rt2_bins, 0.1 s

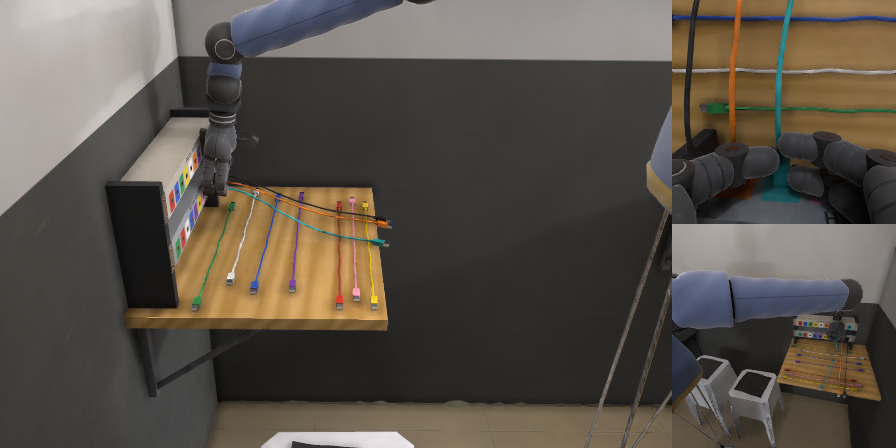R 882 -710 957, 14 -9 -99, 6 100 -8, 2, tips 0 -16 159, 15 5 159, -15 14 161. Base. Camera 593 594 1557, 0 -88 -47, -100 -1 1

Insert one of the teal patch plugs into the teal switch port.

0 126 128 128 128 130 127 255 128 128 128 128 128 128 128 128 128 128 128 128
